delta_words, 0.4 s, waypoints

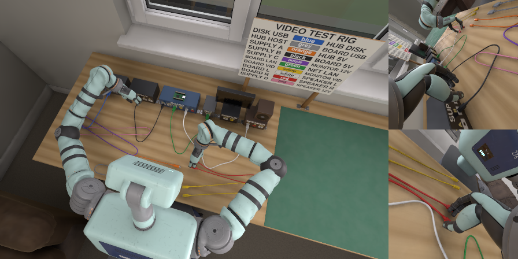R -2 1014 253, -1 100 0, -58 0 -81, 21, tips 13 23 105, 20 57 105, 5 56 105. L -303 942 529, 2 100 5, -96 0 29, 20, tips 13 -23 105, 20 -56 105, 5 -56 106. Base. Camera 1792, -1 93 38, 100 1 0

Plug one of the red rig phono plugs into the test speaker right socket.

R right 2 down 6 away 3 close 1t500499500i500500500m500500500 L right 0 open 1t500500500i501499500m500500500 B500500500
